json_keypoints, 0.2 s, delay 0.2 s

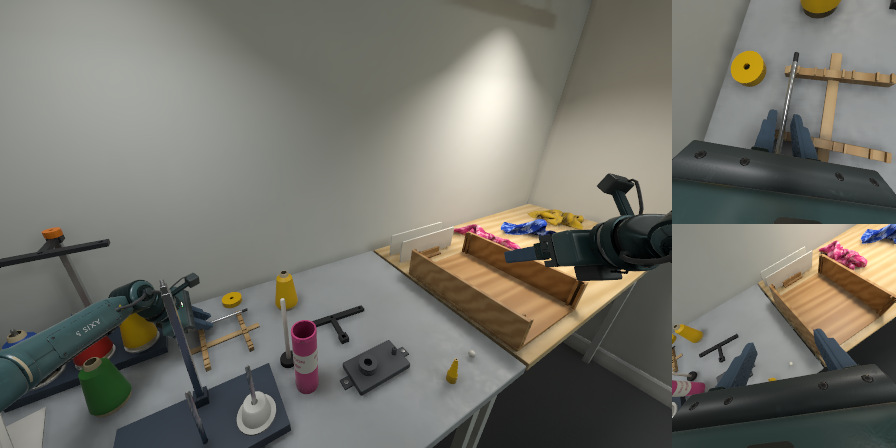R 485 -401 316, 79 0 -61, -1 -100 0, 80. L 677 294 33, 47 -38 -80, -85 -43 -29, 21. Base. Head -5 24. Camera 121 -8 558, 91 -8 -41, -9 -100 0
{"right": {"points": [389.6, -400.3, 389.4, 485.1, -350.5, 316.6, 484.5, -450.5, 316.2]}, "left": {"points": [621.0, 338.7, 129.2, 659.7, 284.8, 27.1, 694.3, 302.2, 39.1]}, "base": [0.0, 0.0, 0.000], "head": [-0.090, 0.424]}

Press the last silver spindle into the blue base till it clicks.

{"right": {"points": [389.5, -400.3, 389.4, 485.1, -350.6, 316.7, 484.5, -450.6, 316.3]}, "left": {"points": [626.6, 333.7, 119.2, 665.6, 280.1, 17.1, 700.1, 297.6, 29.1]}}
